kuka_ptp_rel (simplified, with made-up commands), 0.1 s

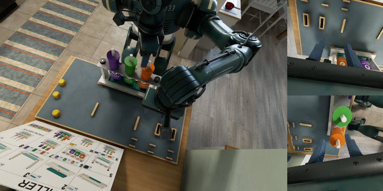R joints 131 9 -100 84 -50 92 142, 390 26 1041, 0 0 -100, -93 -36 0, 49. L joints 113 19 -99 61 109 -99 -141, 559 127 991, 1 0 -100, -6 -100 0, 50. Torso joints 252. Base. Camera 702 63 1416, -41 2 -91, -28 95 14

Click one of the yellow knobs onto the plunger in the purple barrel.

R: PTP_REL {A1 -0.17, A2 3.22, A3 -0.52, A4 0.17, A5 -0.89, A6 1.42, A7 -2.70}
R: GRIP(48.0)
